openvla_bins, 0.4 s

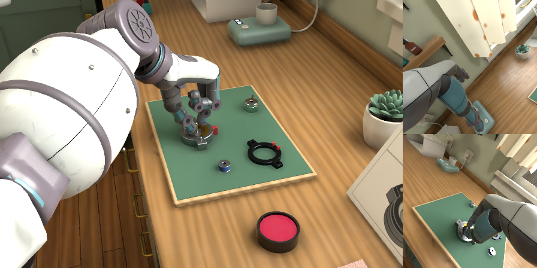R -10 -24 799, 11 76 64, 80 -45 40, 0, tips 22 46 153, 25 72 155, 9 56 80. L 129 -449 962, 4 81 58, -100 -2 9, 119, tips 22 14 152, 30 -130 154, 6 -130 154. Camera 491, -4 -81 -58

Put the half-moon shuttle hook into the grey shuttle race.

128 128 128 128 128 128 15 127 124 128 128 129 128 128 125 134 128 128 128 128 128 128 255 128 128 128 128 128 128 128 128 128
